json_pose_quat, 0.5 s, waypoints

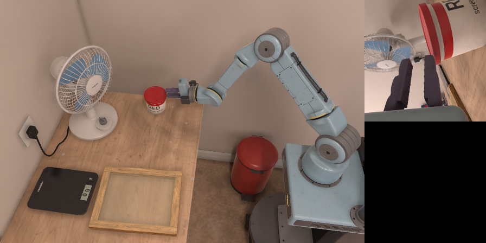R 685 -233 982, 98 -7 -18, -18 1 -98, 18. Base. Camera 522 674 1945, 7 -62 -78, -99 -12 0
{"arm": {"position": [0.685, -0.233, 0.982], "rotation": [0.435, -0.526, 0.561, -0.468], "gripper": 0.018}, "base": [0.000, 0.000, 0.000]}

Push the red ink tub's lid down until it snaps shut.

{"arm": {"position": [0.742, -0.238, 0.992], "rotation": [0.341, -0.590, 0.632, -0.370]}}
